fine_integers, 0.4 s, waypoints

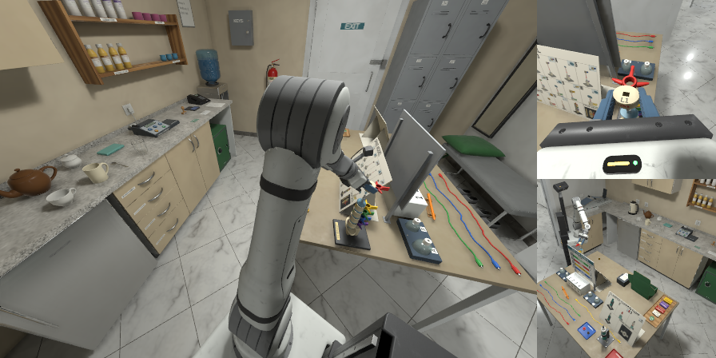R -16 -536 307, -61 -54 -59, -66 75 0, 39. Base. Head -52 39. Camera -24 83 743, 47 -61 -63, -79 -61 0
-1551,-53583,30692,7831,-20837,4025,3896,0,0,0,-9098,6865

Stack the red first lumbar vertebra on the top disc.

-1365,-53429,26933,7838,-20846,4027,0,2,-2,0,-9121,6867
